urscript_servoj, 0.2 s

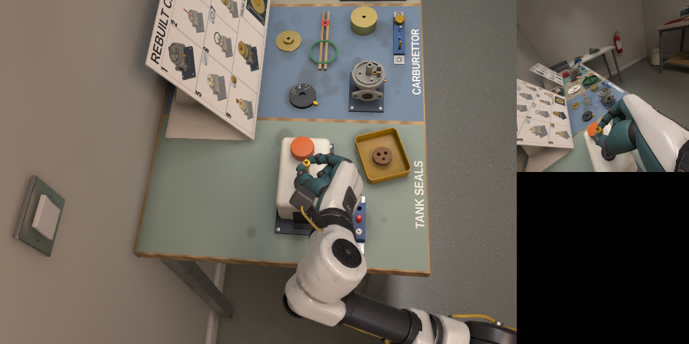R joints 59 9 68 -55 -93 125, 635 -474 1025, 65 -52 -56, -63 -78 0, 1, tips 15 35 124, 16 58 125, 7 44 67, -10 41 60, -21 41 54. Torso joints 242. Base. Camera 546 -106 1815, 19 -39 -90, -97 -21 -12
servoj([1.0339, 0.1576, 1.1947, -0.9532, -1.6254, 2.1855])
rq_move(253)
set_thumb([0.015, 0.035, 0.124])
set_index([0.016, 0.058, 0.125])
set_middle([0.007, 0.044, 0.067])
set_ring([-0.010, 0.041, 0.060])
set_little([-0.021, 0.041, 0.054])
set_torso([0.242])
set_base([0.000, 0.000, 0.0000])

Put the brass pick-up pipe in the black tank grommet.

servoj([1.0260, 0.1585, 1.1989, -0.9517, -1.6245, 2.1892])
rq_move(254)
set_thumb([0.016, 0.040, 0.122])
set_index([0.017, 0.052, 0.124])
set_middle([0.007, 0.044, 0.066])
set_little([-0.021, 0.040, 0.055])
set_base([0.000, 0.000, 0.0003])
